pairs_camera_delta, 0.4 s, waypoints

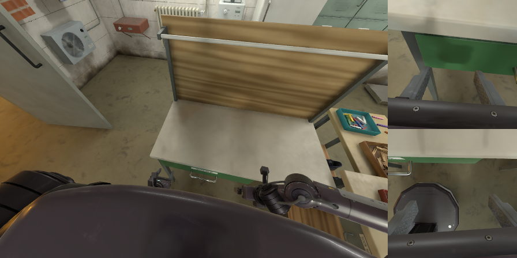R 253 285 591, 3 34 94, 99 9 -6, 110. L -164 255 766, 15 -29 94, 98 16 -11, 68. Base. Head 12 56. Camera 1526, 0 -56 -83

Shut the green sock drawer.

R: position x=+0 y=+0 z=+0 | L: position x=-12 y=+28 z=-48 rotation rx=-3.1 ry=-0.7 rz=-0.2 grip=+42 | base forward=+0 left=+0 turn_left=+0.0
